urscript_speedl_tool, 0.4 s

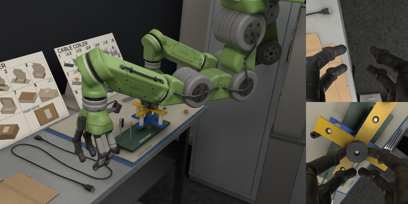R 27 602 1325, 0 100 0, 100 0 2, 29, tips 19 -22 146, 18 23 146, -18 9 142, -18 -9 142. L -118 534 808, -1 100 0, 76 1 -64, 35, tips 18 25 147, 18 -25 147, -18 -25 147, -18 25 147. Base. Camera 737, 3 41 91, 100 -7 0

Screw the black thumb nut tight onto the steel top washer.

speedl(in_tool([0.016, -0.033, 0.001, -0.02, 0.00, 2.10]), a=5) # right
rq_move(225) # right
set_thumb([0.000, 0.000, 0.000]) # right
set_index([0.000, 0.000, 0.000]) # right
set_middle([0.000, 0.000, 0.000]) # right
set_ring([0.000, 0.000, 0.000]) # right
speedl(in_tool([0.000, 0.000, 0.000, 0.00, 0.00, 0.00]), a=5) # left
rq_move(184) # left
set_thumb([0.000, 0.000, 0.000]) # left
set_index([0.000, 0.000, 0.000]) # left
set_middle([0.000, 0.000, 0.000]) # left
set_ring([0.000, 0.000, 0.000]) # left
set_base([0.000, 0.000, 0.000])
